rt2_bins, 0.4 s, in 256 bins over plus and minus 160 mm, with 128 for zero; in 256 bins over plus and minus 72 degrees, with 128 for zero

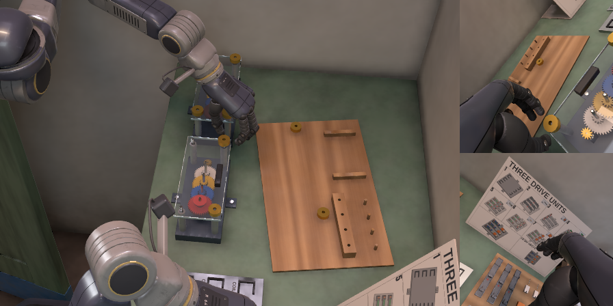R 491 -240 305, 0 0 -100, 100 0 0, 96, tips 15 -12 123, 21 106 124, 4 106 125, -13 107 122, -28 104 102. L 455 296 105, 0 0 -100, -93 37 0, 28, tips 16 -24 125, 24 -67 125, 6 -68 125, -10 -40 66, -21 -39 59. Base. Camera 523 -634 1166, -5 64 -77, 100 9 1

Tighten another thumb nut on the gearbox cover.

0 128 129 128 128 128 128 0 128 128 128 128 128 128 128 128 128 128 128 128 128 128 128 108 117 128 128 128 128 183 128 129 129 128 128 128 128 128 128 128 128 128 128 128 128 128 128 128
